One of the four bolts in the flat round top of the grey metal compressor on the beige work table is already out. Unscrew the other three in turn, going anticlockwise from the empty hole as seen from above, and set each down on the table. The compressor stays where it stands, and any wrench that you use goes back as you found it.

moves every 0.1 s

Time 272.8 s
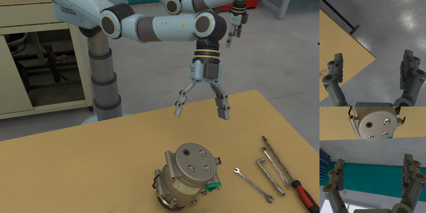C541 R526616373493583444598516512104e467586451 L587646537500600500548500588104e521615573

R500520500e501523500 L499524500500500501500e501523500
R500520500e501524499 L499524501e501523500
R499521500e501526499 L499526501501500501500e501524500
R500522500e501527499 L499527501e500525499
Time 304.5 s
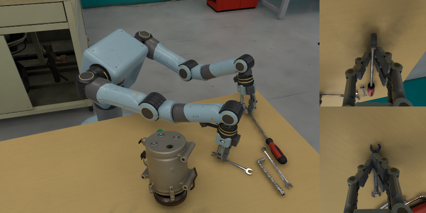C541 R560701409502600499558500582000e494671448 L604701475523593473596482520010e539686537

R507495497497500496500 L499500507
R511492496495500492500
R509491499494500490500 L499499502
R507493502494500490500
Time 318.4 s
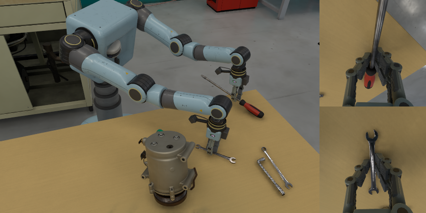C541 R552702418501600500547500588011e482655456 L591695491512599500554494584007e527654544

L495497496496464500500
L495498496497463500500
L495497495496461500500
L494497495496460499500
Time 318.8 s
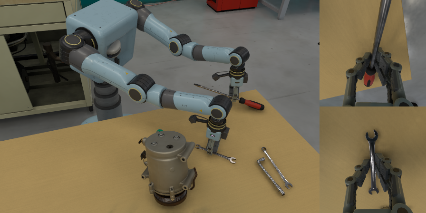C541 R552702418501600500547500588010e482655456 L589694489511599501504499600007e526653543

L494499495496459499500
L494500495496458499500
R498503499 L494500495496458499500
R498501499 L494500495496459499500
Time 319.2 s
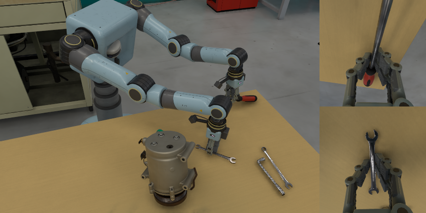C541 R552702418501600500547500588010e482655456 L587695488511599502455503589006e524653541

R499499499 L494501495496460499500
R499496499 L495501496496461499500
R499493500 L495501496497463499500
R499489501 L495501497497464499500
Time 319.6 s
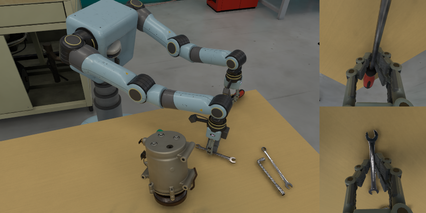C541 R551701417501600500547500588010e482655456 L584695486511599503413508548005e523653540

R500487501 L494501497497466499500
R500486500 L495503497497468499500
R500486500 L495503497498471499500
R499486500 L496502497498474498500
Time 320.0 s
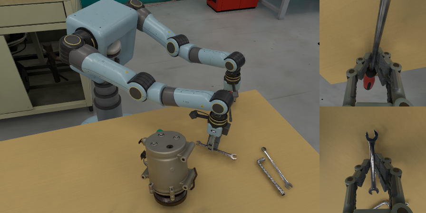C541 R552695417501600500547500588010e483653456 L583697484510599505401510507004e522652539

R500486500 L496502497498477498500
R499489500 L497503498498481499500
R499494501 L498502499499488500500
hold
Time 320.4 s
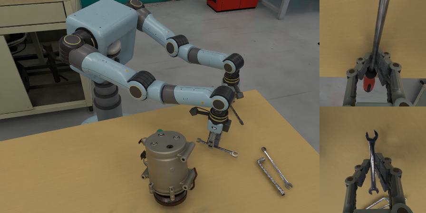C541 R551692417501600500547500588010e483651456 L582698484511599505402511484003e522652539

hold
R500499500
hold
hold
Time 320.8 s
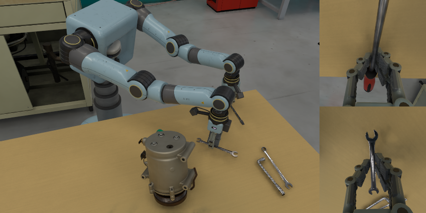C541 R551692417501600500547500588010e483651456 L582698484510599505402511484003e522652539

hold
L499502500
L500505499
L500507498
L500506497
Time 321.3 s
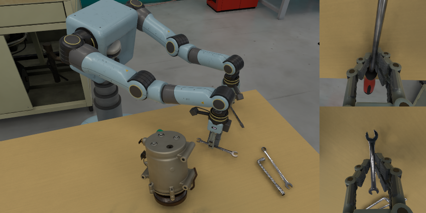C541 R551692417501600500547500588010e483651456 L582700483510599505402511484003e522651539

L500505498
L500505498
L500505498
L500504498500499500510
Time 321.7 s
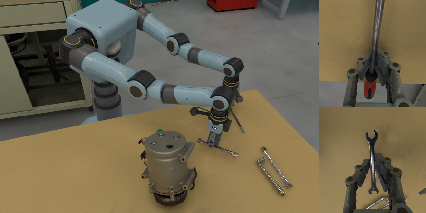C541 R552692417501600500547500588010e483651456 L582702482511599505402511484001e522649538

L500502499500499500507
hold
hold
L500499500499500500507
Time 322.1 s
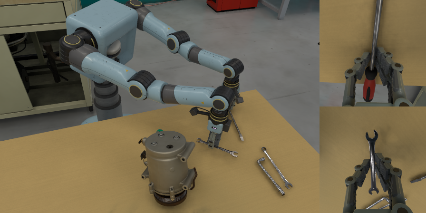C541 R551692417501600500547500588010e483651456 L582703482510599505402511484013e523647538

hold
L499500501
hold
hold
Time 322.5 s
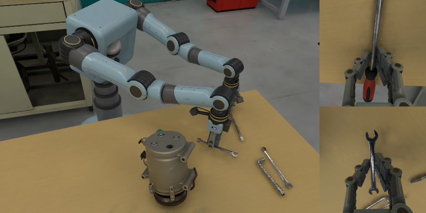C541 R551692417501600500547500588010e483651456 L582703482510599505402511483017e522649539

hold
L500499500500500500508
hold
hold
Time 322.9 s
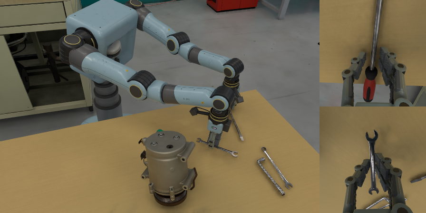C541 R552692417501600500547500588010e483651456 L582702482510599505402511483028e523648538

hold
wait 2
R503497505500491498500 L499493501
R507495510499483497500 L498484501
R509494513499478497500 L498475502
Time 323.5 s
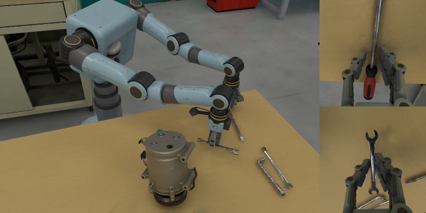C541 R553691419503600499537500593010e483653457 L582700482510599505402511484028e522649538

R508493513499478497500 L497472502499503500500
R508493513499478496500 L497476500493513504500
R507494514499479496500 L496482497486525508500
R507494514499479497500 L497487497480533508500
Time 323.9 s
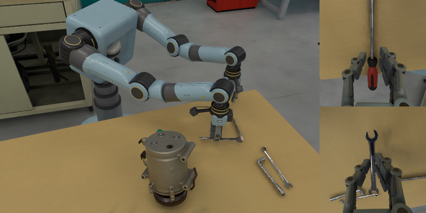C541 R556689424508600499507500600010e484655460 L581690482506600494400506499028e523653540

R507493513498478497500 L496490496477535506500
R507493513498478496500 L496491496475534503500
R506493514498479496500 L496491496475533500500
R506493514498479497500 L496491497473532497500
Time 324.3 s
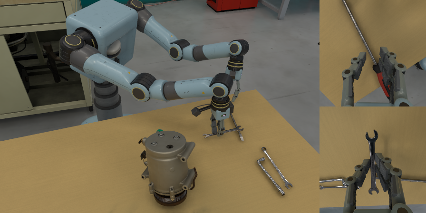C541 R559687429513599499478504597010e484658463 L579687480491593464410508543028e526663547

R505492514497478497500 L495491497472530494500
R505493514497478496500 L495491497471528491500
R505493514498479496500 L494491497470526488500
R504493514498479496500 L495491497470524486500
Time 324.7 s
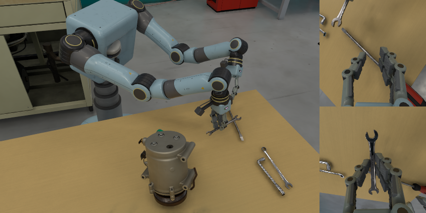C541 R561684435517598500450509586010e485661466 L577683479481575436435539565028e528674555

R504492514497479496500 L495491498469523484500
R503493515496479496500 L495491498469520481500
R503493515496479496500 L494491499468517479500
R503492515496478496500 L493491499468515478500
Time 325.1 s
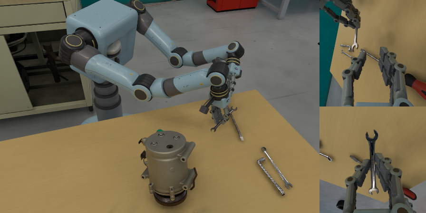C541 R563681441523597500428517567010e485664469 L575680478476549416468577555028e526684563

R502492514496479496500 L494491500468512477500
R502492514496479496500 L494491500468509476500
R502493514496479496500 L493492501468507474500
R501492514496479496500 L493491501469504473500
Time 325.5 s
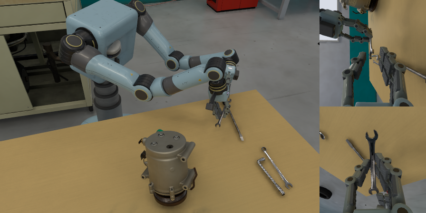C541 R564679446528596502412524542010e485666472 L573676478474518405504598517028e522692569

R500493513496481496500 L493492501471502475500
R500495509497487497500 L495494501481500484500
L498498501491500493500
L499499500
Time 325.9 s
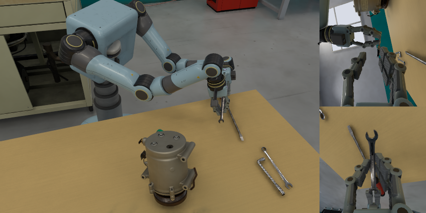C541 R564677450531595503407529523010e485667474 L571674479474497403528596490028e519697571

hold
hold
hold
L500505499
L500510496501500500492
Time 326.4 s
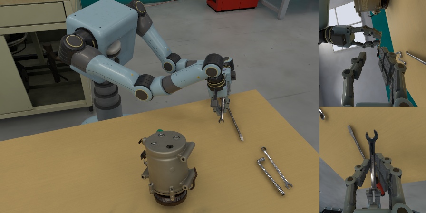C541 R564677450531595503407529524010e485667474 L571675478474497403528595490028e519697571

L499509492
L497504489
L497501489
L498501491
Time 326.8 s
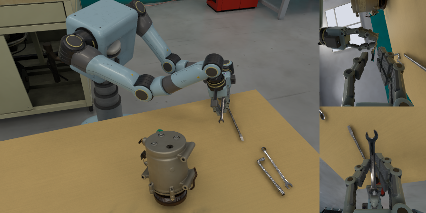C541 R564677450531595503407529524010e485667474 L570677475474498404528596490020e518696569

L499500494
L499499497
L499499499
hold
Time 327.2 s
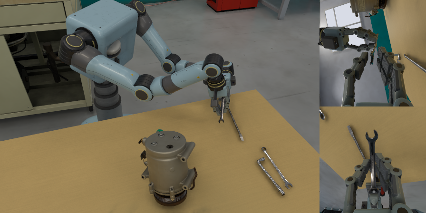C541 R564677450531595503407529524010e485667474 L570677473474498403528596490020e518695568

L499500500500500500480
hold
hold
hold
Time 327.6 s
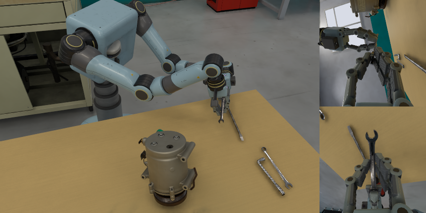C541 R564677450531595503407529524010e485667474 L570678473474498403528596490006e518695568

hold
hold
hold
hold
R499499500500500500517
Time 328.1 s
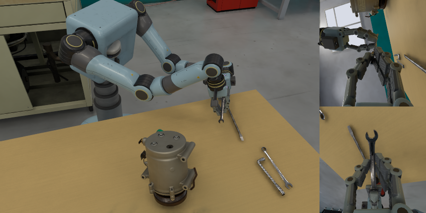C541 R564677450531595503407529524011e485667474 L570678473474498403527596490006e518695568

hold
hold
hold
R500496500500500499500
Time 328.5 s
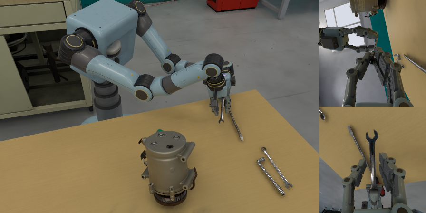C541 R564677450531595503407529524028e485667474 L570678473474498403528596491006e518695568

R500489499
R500484499499500498500
R500483498499500497500
R501488500504509497500
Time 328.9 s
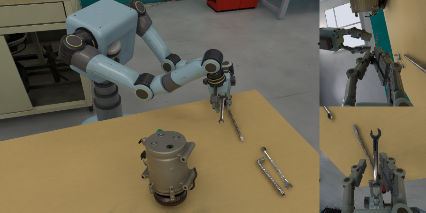C541 R564671449534594502408532524028e486666473 L570678473474498403528596490006e518695568

R501493502513523498500
R501497505521535501500
R500499505524539502500
R499499506525540504500
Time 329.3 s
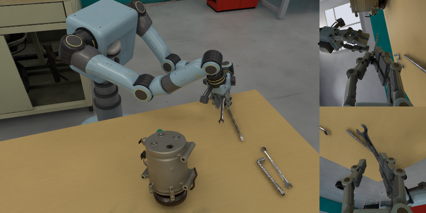C541 R565670451536592512431518570028e485665470 L570678473474498403528596491006e518695568

R499500506525539505500
R499499506525539507500
R498499506525538509500
R498499506525538511500
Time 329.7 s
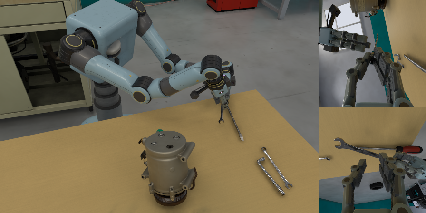C541 R564670453537590525476484596028e484665467 L570678473474498403528596491006e518695568

R498499506525538512500
R498500506524537513500
R497500506524537514500
R498500506525536515500
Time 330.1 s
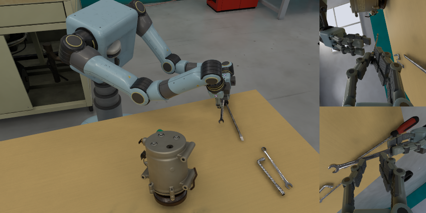C541 R564670456537586536530453583028e483665465 L570678473474498403528596491006e518695568

R499499506525536516500
R500499506525535517500
R501498506524535518500
R501498506525534519500
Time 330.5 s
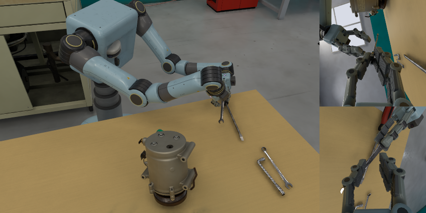C541 R564670458537581546569443545028e482665463 L570678473474498403528596491006e518695568

R500498505525534520500
R500498505525533522500
R500499505524532523500
R502501505519525519500
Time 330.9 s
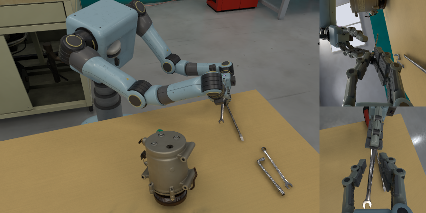C541 R564670460537574556592461491028e481666461 L570678473474498403528596491006e518695568

R503507505511513510500
R503507504
R501505502
hold
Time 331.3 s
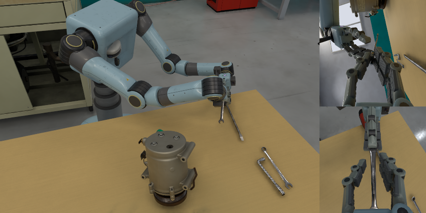C541 R566672461537572559593471477028e481666461 L570678473474498403528596491006e518695568

hold
hold
R502506503
R505512506499501500492
R506515507
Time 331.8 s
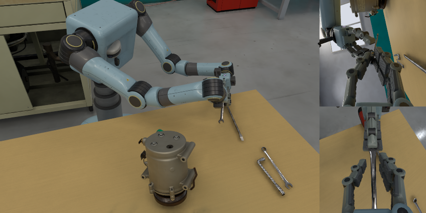C541 R567675462538572558593471476024e481667462 L570678473474498403528596491006e518695568

R505511506500500500500
R503508504
R502505503
R501502502
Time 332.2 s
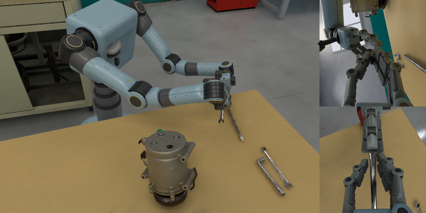C541 R568679463537572558593471476020e481669463 L570678473474498403528596491006e518695568

hold
hold
R499499501500500500480
hold
hold
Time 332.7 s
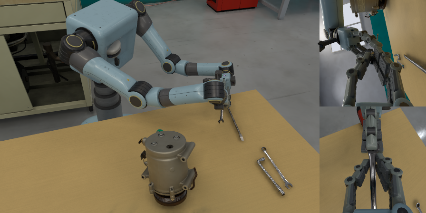C541 R568679464538572558593471476011e481669464 L570678473474498404528596490006e518695568

hold
hold
hold
hold
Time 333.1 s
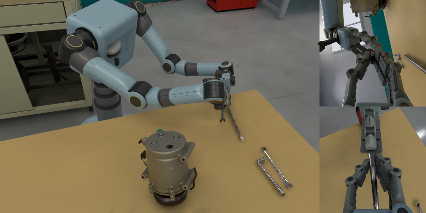C541 R569678464538572558592471475009e481669464 L570678473474498403527596490006e517696568

hold
L500499500499500500518
hold
L500499500500500500500
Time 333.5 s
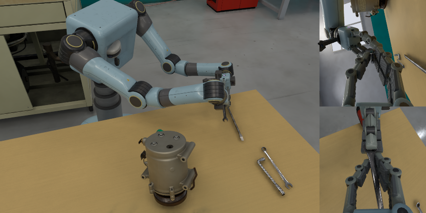C541 R568679464538572558592471476008e481669464 L570678473474497403527596490010e517696568

R500499500
hold
hold
L501499508
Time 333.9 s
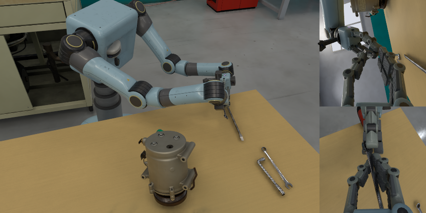C541 R568679464537572558593471476000e481669464 L570678473474497403527596490024e518696568

L504497522
L507498536501497502530
L507501546501492506500
L506505550502488509500
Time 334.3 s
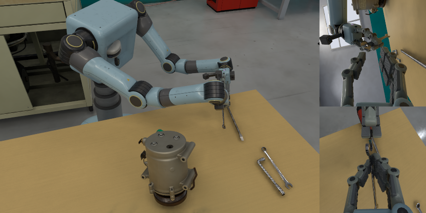C541 R569679464537572558593471476000e481668464 L573677485479498402525597493036e517701577

L506506552503487510500
L506506551503487511500
L506506551502487511500
L506508551502487511500
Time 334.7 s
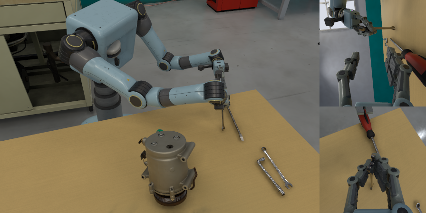C541 R568679464537572558593471476000e481668463 L575680505497501400511599500054e511709597

L506511550502487510500
L503518547502489508500
L500526543501494505500
L499529532
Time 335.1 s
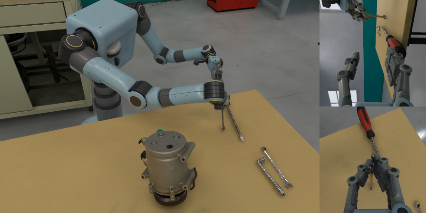C541 R568679464537572558593471476000e481668463 L576687524511505401500600505054e506711620

L500527515
L500524502
L500522497
L500517499
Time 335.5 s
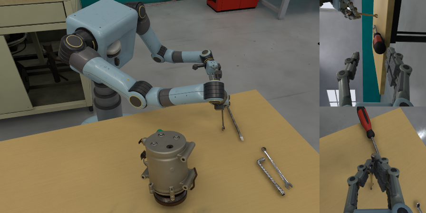C541 R568679464538572558593471476000e481668463 L576696528511504401499600504054e502712623

hold
L499502500
hold
hold
R499500500 L500500500
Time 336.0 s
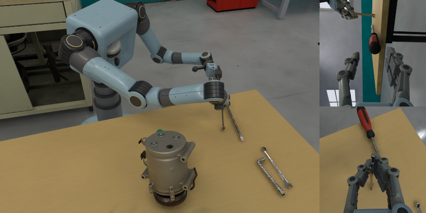C541 R569679464537572558593471476000e481668464 L576700527511504401499600504054e501712622

hold
Re498496501 L500500500e497495498
R500500500e496491502 L499500500e496490497
R500500500e495487502 Le495487496
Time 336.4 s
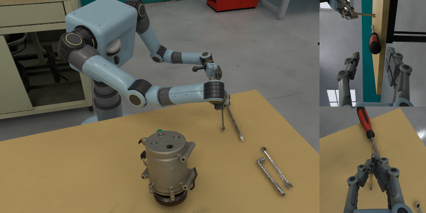C541 R568678464538572558593471476000e480667464 L576699527511504401500600504054e501710621

R499502500e495488503 L499502501e494486495
Re494486503 Le495483495
Re496490502 Le497488496
R499501501e495486502 Le496485495
